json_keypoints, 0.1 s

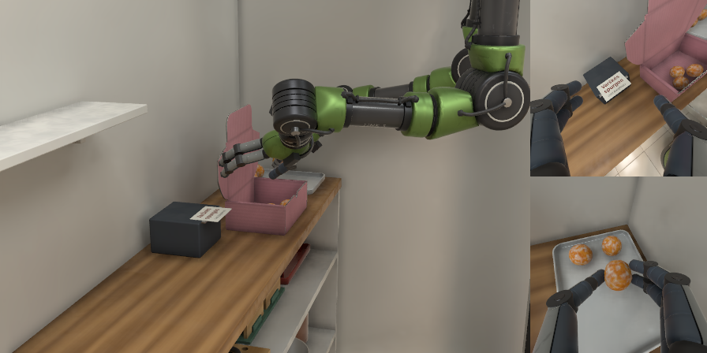R 576 -300 65, 66 -33 -67, -32 -94 15, 31, tips 0 -24 146, 12 23 147, -12 24 147. L 503 222 180, 72 -37 -59, -61 -74 -28, 101, tips 0 59 146, 12 -58 146, -12 -58 146. Base. Camera 124 1448 534, 26 -92 -28, -96 -27 -1
{"right": {"points": [497.1, -260.3, 145.6, 584.4, -276.6, 61.0, 568.4, -323.9, 68.8], "thumb": [0.0, -24.4, 145.6], "index": [11.5, 22.9, 146.6], "middle": [-11.5, 23.6, 147.0]}, "left": {"points": [416.3, 266.0, 250.7, 465.9, 177.0, 163.1, 539.4, 266.7, 196.8], "thumb": [0.0, 59.4, 145.5], "index": [11.5, -58.5, 146.4], "middle": [-11.5, -58.5, 146.4]}, "base": [0.0, 0.0, 0.000]}

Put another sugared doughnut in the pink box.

{"right": {"points": [484.3, -218.9, 174.9, 570.8, -218.0, 88.3, 564.2, -265.0, 94.5], "thumb": [0.0, -24.0, 145.2], "index": [11.5, 21.4, 145.9], "middle": [-11.5, 22.0, 146.4]}, "left": {"points": [415.7, 266.3, 250.7, 465.3, 177.3, 163.2, 538.8, 267.1, 197.0], "thumb": [0.0, 59.7, 145.5], "index": [11.5, -58.4, 146.1], "middle": [-11.5, -58.4, 146.1]}, "base": [0.1, -0.1, 0.000]}
